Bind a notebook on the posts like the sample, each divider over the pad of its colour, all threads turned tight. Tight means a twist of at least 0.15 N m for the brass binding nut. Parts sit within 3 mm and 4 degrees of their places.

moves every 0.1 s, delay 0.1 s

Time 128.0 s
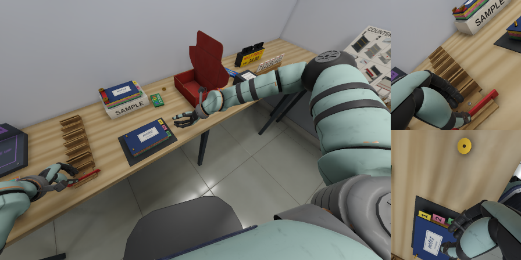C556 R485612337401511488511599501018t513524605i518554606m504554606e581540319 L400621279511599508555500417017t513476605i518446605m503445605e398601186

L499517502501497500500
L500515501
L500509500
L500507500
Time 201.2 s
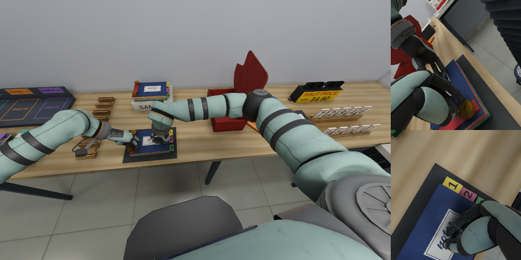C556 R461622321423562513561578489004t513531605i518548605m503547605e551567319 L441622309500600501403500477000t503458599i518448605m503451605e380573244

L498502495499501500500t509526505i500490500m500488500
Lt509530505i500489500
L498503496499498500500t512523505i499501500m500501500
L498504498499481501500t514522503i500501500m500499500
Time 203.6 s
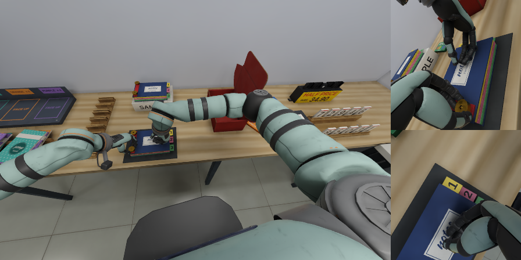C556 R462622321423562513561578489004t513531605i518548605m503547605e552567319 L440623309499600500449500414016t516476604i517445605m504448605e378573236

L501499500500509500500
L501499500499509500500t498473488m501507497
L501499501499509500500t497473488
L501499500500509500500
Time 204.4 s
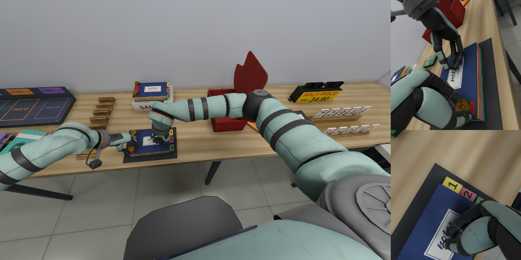C556 R462623321423562513562578489004t513531605i518548605m503547605e552567319 L440623309499600500427500431015t516475604i515445605m503450604e377570238

L503499499500509500500t496473488i502522491m501505498
L503499499500510500500
L503499499499510500500
L502499499499510500500t494473488
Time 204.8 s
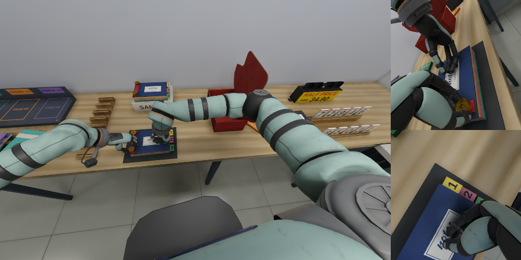C556 R462623321423562513562578489004t513531605i518548605m503547605e552567319 L440623309499600500419500442015t515476604i517445605m503450604e378570239

L501499500500510500500i500520492
L501499500500510500500
L501499500500509500500i498518493m501507497
Rm499528505 L501499501500506500500i496515494m501509496
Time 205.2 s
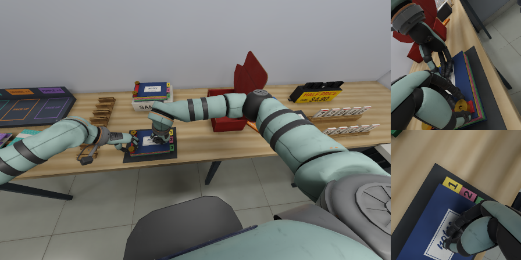C556 R462622321423562513561578489004t513531605i518548605m503547605e552568319 L441623308500600500411500454014t515475604i522449605m503447605e378570241

hold
hold
L501499501
hold
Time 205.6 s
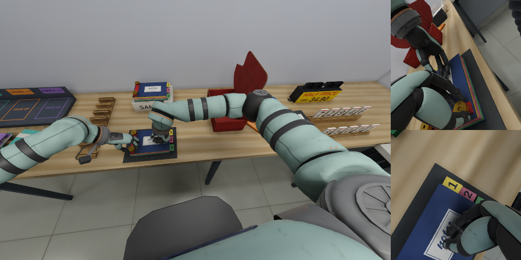C556 R461623321423562513561578489004t513531605i518548605m504547605e552568320 L441623308500600500410500457015t513475604i520449605m503446605e378570241

hold
L500499502
Lt498475490i498513495
Lt498487496i498506498m500505498
L500499503t500501500i499500500m500501500
L500499503500489501500i500499500m500499500
L499499503500471501500t499501500i501499500m500498500
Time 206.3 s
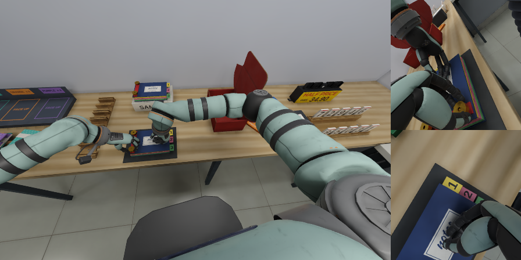C556 R461623321423562513561578489004t513531605i518548605m503547605e552568319 L441623308499600500413499451018t514478604i520448605m503446605e378570241

L499499502500461500500t499501500i500498500m500497500
L500500500500458500500t499502500i500498500m500496500e500510491
L501500500500458500500t499504500i499495500m500496500
L501499501501458500500t499501500i498496500m501499500
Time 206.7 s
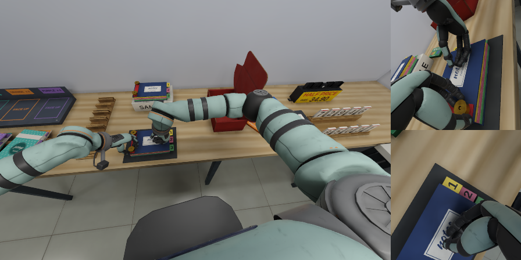C556 R461622321423562513561578489004t513531605i518548605m503547605e552567319 L441623308500600499464499407025t513480605i520443605m503441605e378573237

L500499501501469500500t500494500i497499500m501505500
L500499501500486500500t500494500i498500500m500505500
Lt500494500i499500500m500505500
Lt500500499i500499500m500505500
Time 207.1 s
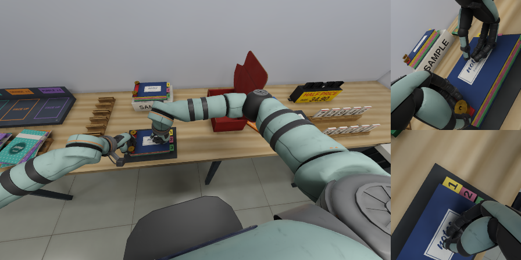C556 R461622321423562513561578489004t513531605i518548605m503547605e552567319 L441623309500600500484499401021t512478605i518442605m503446606e380577238

Lt500498499i500500501m500501500
Lt501487496i500507498m500503498
L500499500500505500500t502477493i500513496m500506497
L500499500500514500500t503472489i499516494m500509496
L501499501500518500500t503474490i499514495
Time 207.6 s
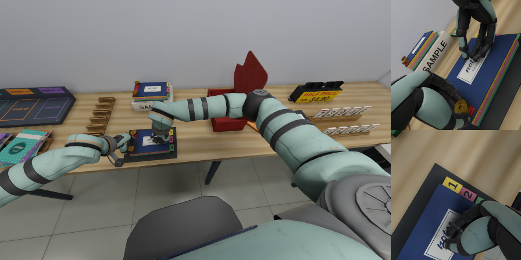C556 R461622321423562513561578489004t513531605i518548605m503547605e552567319 L441623308500600499474499403017t513475604i518445605m503447605e379576237

L501498501500517500500
L501498501500514500500t501475490
L501499501500511500500
L501499501500510500500t499475490
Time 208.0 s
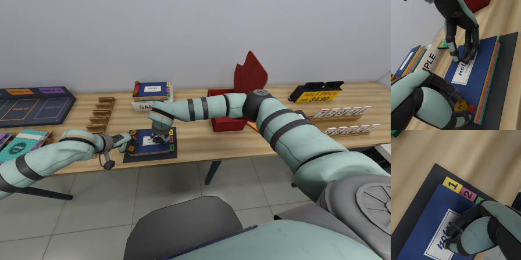C556 R462622321423562513561578489004t513531605i518548605m503547605e552567319 L440623308499600500453499412016t516475604i517445604m502448605e377572237

L501499501500510500500
L501499501500510500500
L502499501500509499500t496476490
L502499501500509499500
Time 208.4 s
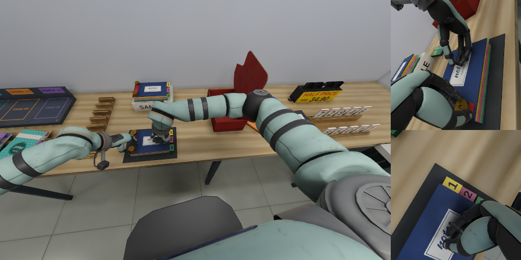C556 R462622321423562513561578489004t513531605i518548605m503547605e552567319 L440623309500600500442500418015t518475604i517445604m502449605e377570237

L501499500500510500500
Rm499527505 L502499500499510500500t493475490i500514495
L502499501499509500500
L502499501500509500500
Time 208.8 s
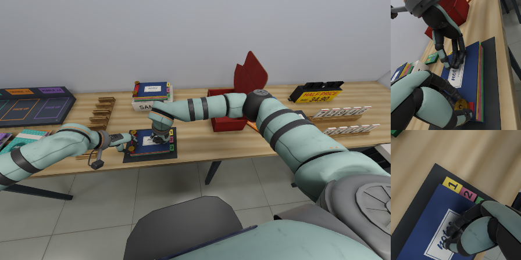C556 R462622321423562513561578489004t513531605i518548605m503547605e552567319 L440623309499600499432499427015t519474604i517444605m502449604e377569238

L502499500500510500500t491476490i500515495m502506497
L502499500500510500500
L500499501500510500500t490477490i500513496m502509496
L500499502500510500500
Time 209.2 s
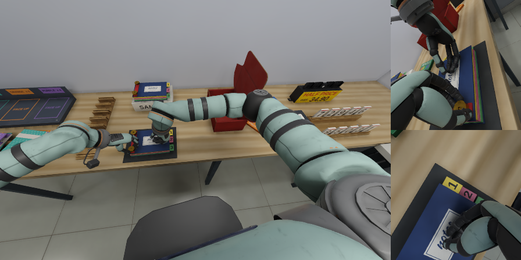C556 R461622321423562513561578489004t513531605i518548605m503547605e551568320 L441623308500600500422500437014t518474604i518446604m503446605e377568240

L500499502500510500500
L500498502500510500500t489477490i499511497
L500499502500509500500
L499499502500509500500
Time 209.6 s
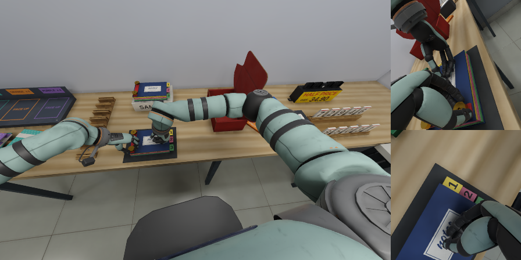C556 R461622321423562513561578490004t513531605i518548605m504547605e551568320 L441623308500600500413500450013t517473604i519449604m504446605e377568241

L499499503500510500500t489477489i499507497
L499499503500510500500
L499499503500509501500t488478490m501512495
Rm498527505 L499498504500509501500
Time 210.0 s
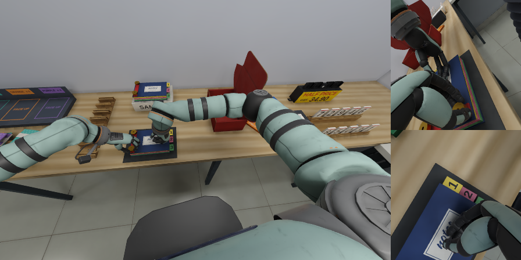C556 R461622322423562513561578490004t513531605i518548605m504547605e551568320 L441623308500600500407500463012t517472604i518450604m504445605e378569243

L499498504500510500500
L499499504500510500500
Rm498528505 L500498503500509500500i500501500m499513494
L501498503500506500500
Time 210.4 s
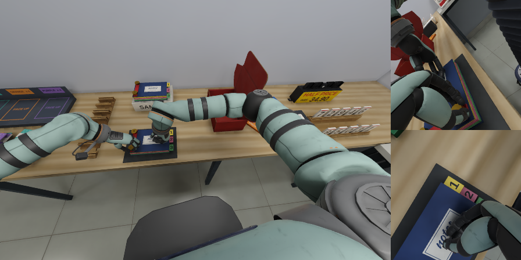C556 R461622322423562513561578490004t513531605i518548605m504547605e552568320 L441623308500600499403500475008t515470603i518454602m505445605e379569245

L501498504501503501500
R501508499 Lt501478490i499507497m500511496
hold
L500498504500500500500
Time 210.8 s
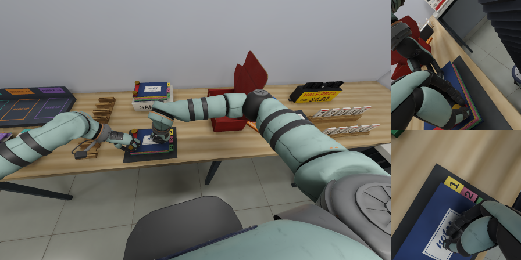C556 R461622322423562513561578490004t513531605i518548605m504547605e552568320 L441623308500600500403500477000t519464601i518455602m503447605e380570245

Rm497528505 L499498505t496488495i500503499m500509497
L497498507t494506502i500495501m500500499
Rm497529505 L496499507t492521505i500487503m500492500
Lt491525505i500486502m500490500
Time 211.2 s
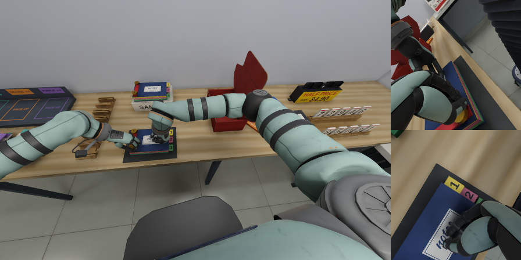C556 R461623322423562513561579490004t513531605i518548605m503546605e551568319 L441623309500600500403500478002t523460599i518446604m503444605e380570246

Lt488530506i500489502m500491501
R501508499m498530505 L496500503500499501500t487529506i500497501m500498501
L496502503500486501500t486530504i500499500
L497504502500465501500t484527502i500501500
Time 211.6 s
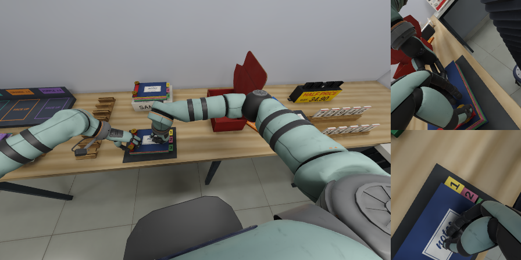C556 R461623321423562513561578490004t513531605i518548605m503546605e551568319 L440623310499600499408499461036t512488605i518440605m503440606e379569245

R501508499 L499501500500453500500t494505500
Rm498531505 L501498498500450500500t501492500
R501507499 L502498499500449501500t504488500m500501499
R501507499 L500499501501448501500t504494500e508525498
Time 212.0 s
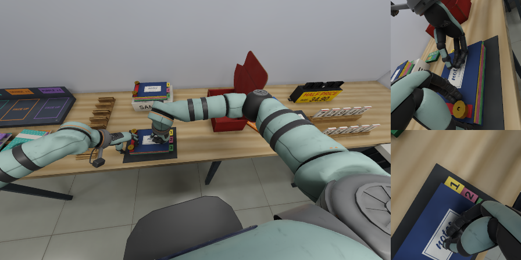C556 R461622322423562513561578490004t513531605i518548605m503546605e551568319 L441623309499600498451498413036t510486605i518440605m505435607e377569239

Rm498532504 L497499503502461500500t502497500i500505500m499504498
L494499502501482501500t501495500m497503498
Li500505500
L493499501501498501500i500505500m496502499
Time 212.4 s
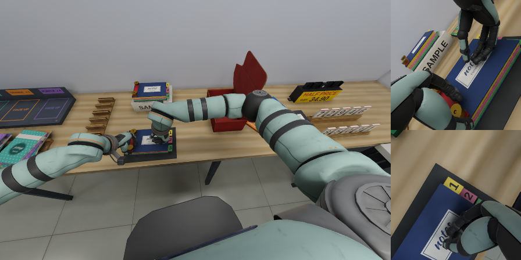C556 R461623321422562513561579489004t513531605i518548605m503547605e550568319 L441623310501600499483499401030t512481604i518445605m508433606e379576240

R500508500m499532505 L493498502t500496500i500505500m496502499
L493498502500499502500t500496500i500505500m496501499
L494499501500504502500t500496500i500506500
L498500500500513501500t500496500i500501500
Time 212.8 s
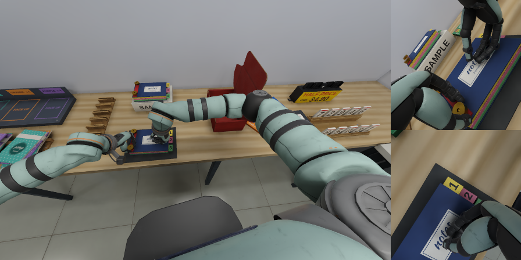C556 R461623321423562513561578489004t513531605i518548605m503547605e551568319 L440623310500600500481500402024t513477604i518447606m504434605e379575239

L498500500500517501500t500499500
L498500500499517500500t501490497i499511496m500504499
Rm499532505 L499500500499515500500t501480492i499519492m500508498
L499500501500512500500t502473488i498524490m500510497
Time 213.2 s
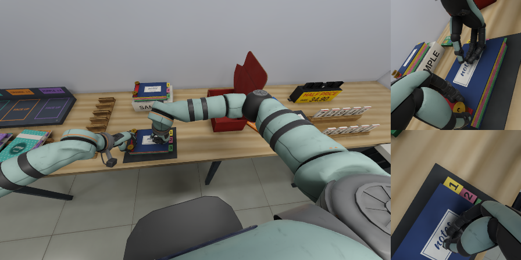C556 R461623321423562513561578489004t513531605i518548605m503547605e551568319 L440623310500600500458500409018t514474604i519449606m504437604e377571239

L499500501500510501500i498521491
L498499502500509501500t500477490m500505499
Rm499532504 L496499504500509501500
L495500503500509501500t499485493i499514493m500504499
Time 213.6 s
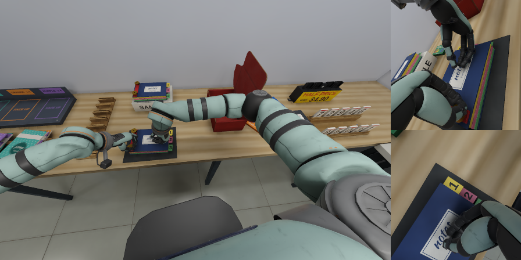C556 R461623322423562513561579489004t513531605i518548605m504547605e551568320 L441623310500600500444500417000t518461600i517457603m504444603e376569239

L495500503500509500500i499515493m500504500
L495500503499509500500t498486493i499517492m500505499
L496500503499509501500t498485493
L497500503500509501500i497518491m500506498
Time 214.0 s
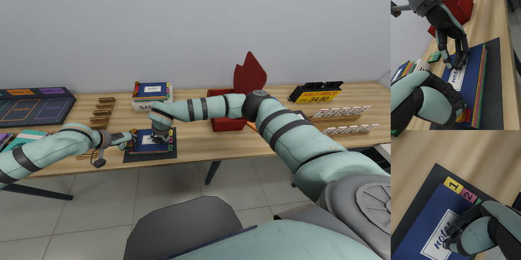C556 R461623322423562513561578489004t513531605i518548605m504547605e551568320 L440623310500600499434499425000t519460600i518457605m504445603e376567240

L497500503500509501500t497485493i497519491
L497501503500510500500
L497501502500510500500t497484492i497521490m500505499
L497501502500509501500m500505499
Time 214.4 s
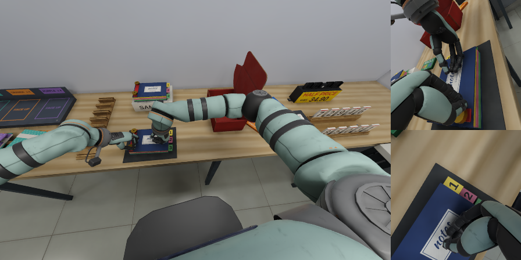C556 R461623322423562513561578489004t513531605i518548605m504547605e551568320 L440623310500600500424500435000t520460600i518457606m503446603e376566241

L497501502500509501500t496484492
L496501502500510500500t496483491i497522489m500505498
L497501502500510500500
Rm498533504 L497501502500509501500m501505498
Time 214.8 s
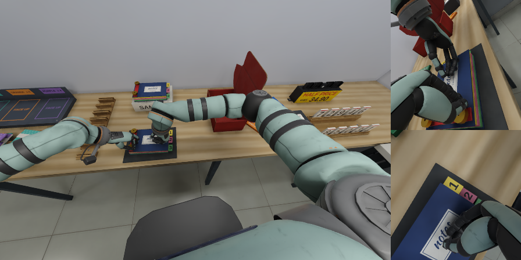C556 R461623322423562513561578489004t513531605i518548605m504547605e551568320 L440623310500600500415500447000t521459600i518455606m503448603e377566243

L497501502500509501500i497524488
L497501502500510500500t495483491
L497501502500507500500
hold
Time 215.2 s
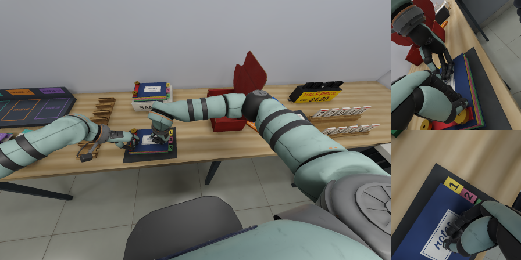C556 R461623322423562513561578489004t513531605i518548605m503547605e551568320 L440623310500600500410500456000t522459600i518455606m504449603e378567244

Lm500504499
Rm499533505 L497501501500501501500
hold
Lt497483491m500505498
L497499501t497486493i497522490m500504499
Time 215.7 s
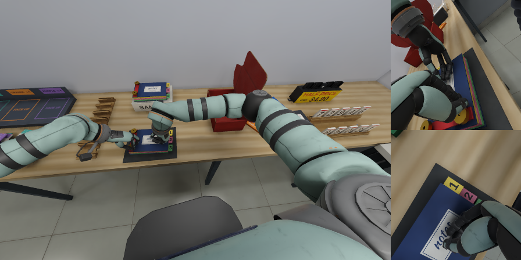C556 R461623322423562513561578489004t513531605i518548605m503547606e551568320 L440623310500600500410499457000t522459601i518455606m504449603e378567244

L497497501t494496499i499511495m500504500
L497494501t492512503i500496499m500498501
L498491501t490522503i500486500m500492501
R501508500 L498491501t491526503i500483500m500485501
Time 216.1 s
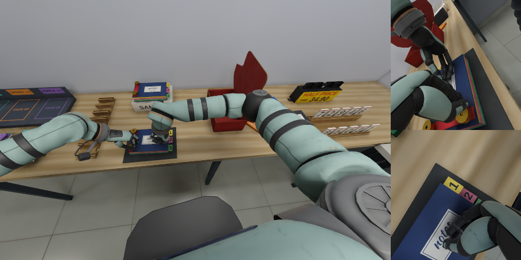C556 R461623321423562513561578489005t513531605i518548605m503547606e551568319 L440620310499600500410499457005t517467603i518451606m504447605e377565244

L500492501i499485500m500488501
Rm499532504 L501494500500486500500i499492499m500494500
L501497500500464501500
L500498510500464500500
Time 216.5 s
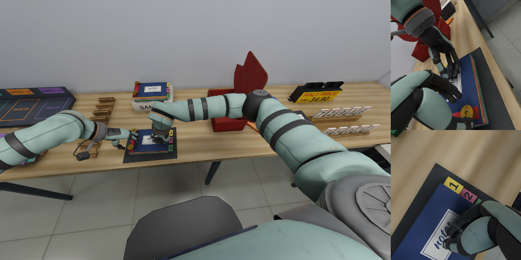C556 R461623321423562513561578489005t513531605i518548605m503548606e552568319 L440618310498600499424498435036t513485604i518437606m504436605e376563241

L498498526501481499500
L497500536500493499500
L497500538500497500500
L497501532
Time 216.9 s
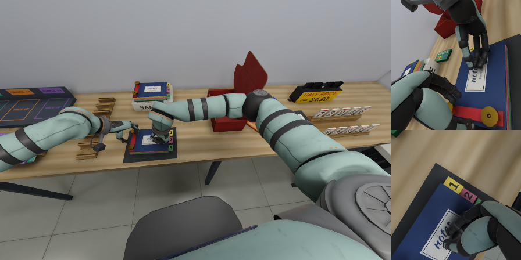C556 R461623321423562513561578489005t513531605i518548605m503547606e552568319 L438618324500600499437499422037t513486604i518436605m504436605e380565249

L498504524501499500500
Rm499531504 L499507515
L500508506
L500507501
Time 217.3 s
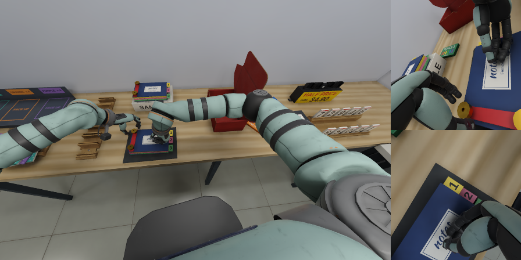C556 R461623321423562513561578489005t513531605i518548605m503547606e552568319 L438621331500600500438500421037t513486604i518436605m504436605e383567253

hold
hold
L501499501
L504499504
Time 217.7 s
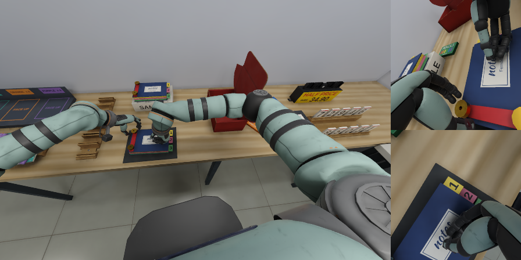C556 R461623321423562513561578489004t513531605i518548605m503547606e552568319 L437622331500600500438500421037t513486604i518436605m504436605e383568253

L506499507
L501499510499499500500
Rm499531504 L497499512
L500499513t499497500
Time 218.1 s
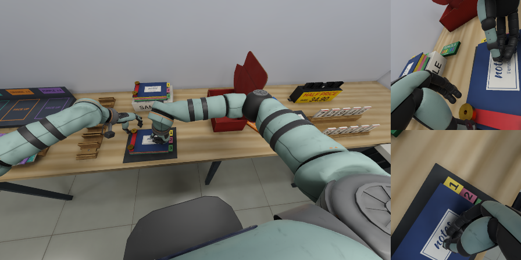C556 R461623321423562513561578489005t513531605i518548605m504547605e552568319 L438622335500600499439499421040t513489605i518436605m504436605e385568256

L505499513t499495500
L510499510t499493500
L514499505t501491500
L515499498t504491500
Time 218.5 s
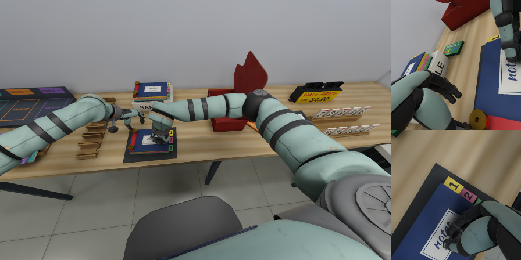C556 R462623321423562513561578489004t513531605i518548605m503547605e552568319 L441622339500600499439499421037t506486604i518436605m504436605e388569260

L514499492t507493500
L510500487t511496500
L504500485t512502501
L496500487t508506501
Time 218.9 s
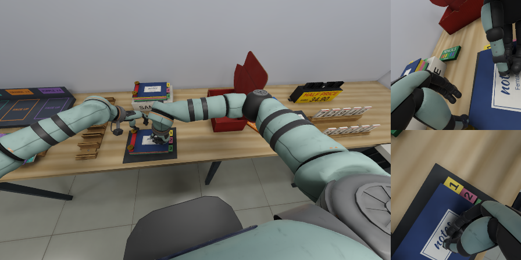C556 R461623321423562513561578489004t513531605i518548605m503547605e551568319 L444622334500600499439499421028t514477603i518436605m504436605e387569258

L490500490t504508501
L488500496t501507501
L487500502500500500500t498507501
L490500508t496505500
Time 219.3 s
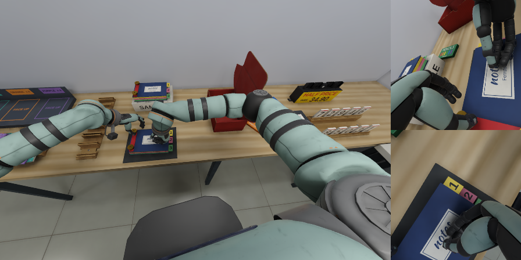C556 R461623321423562513561578489004t513531605i518548605m504547605e551568319 L440622333500600500439500421037t520486605i518436605m504436605e384568255

L493500512t495502500
L499499513t494499499
L505499513t494496500
L511499509t496494500
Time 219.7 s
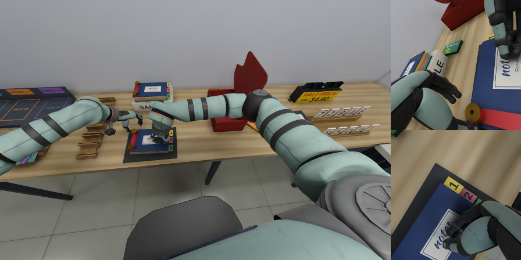C556 R462623321423562513561578489004t513531605i518548605m504547605e552568319 L438622338500600499439499421044t512493604i518436605m504436605e387569258

L514499505t498492500
Rm498531504 L515499498t502490500
L514499492t506491500
L510499488t511493500
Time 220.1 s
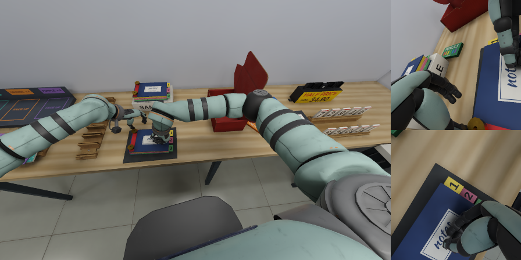C556 R462623321423562513562578489004t513531605i518548605m503547605e552567319 L443622337499600500438500421034t501483603i518436605m504436605e388569259

L506499485t515498501
Rm499532505 L499499485t515505502
L491500488t511509502
L487501495t506512502
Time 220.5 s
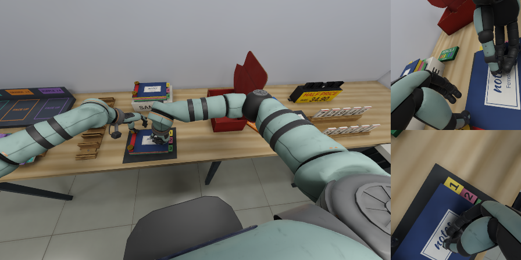C556 R461623321423562513561578489004t513531605i518548605m503547605e551568319 L442622332500600500439500421027t518476603i518436605m504436605e385569256

Rm499532505 L486501502t501512501
L489500508t498509501
L493500512t497506500
L500499513t496502500
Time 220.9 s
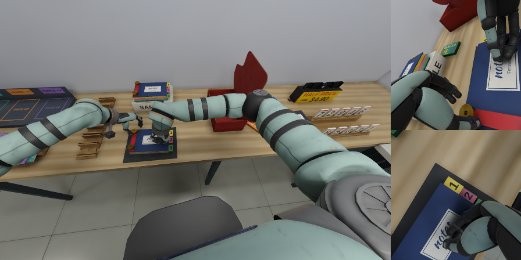C556 R461623321423562513561578489005t513531605i518548605m503547605e552568319 L438622335500600500439500421043t521492605i518436605m504436605e385568256

R501507500 L505499512t494498500
L510499509t494493500
Rm499531504 L514499505t493489500
L516499499t497485500e503498506
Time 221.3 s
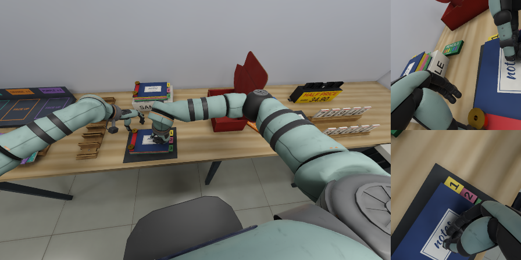C556 R462622321423562513561578489005t513531605i518548605m504548606e552567319 L441622338499600500439499421047t505496604i518436605m504436605e388569260

Rm499530504 L516499493t503484500
L512499489t510484501
L507499486t515487501
L501499485t520490501
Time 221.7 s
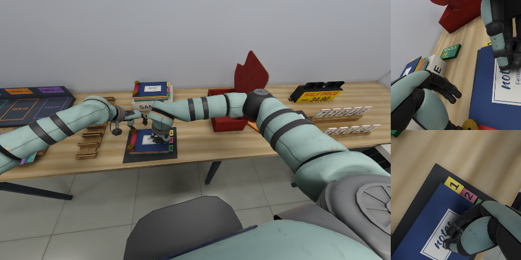C556 R462622320423563513562578489005t513531605i518548605m503548606e552567319 L443622335499600500438499421033t495482602i518436605m504436605e387567258

R501506500 L497499487t524494502
Rm500529504 L495499491t526499502
L493499496t527503502
L496500498t526507502
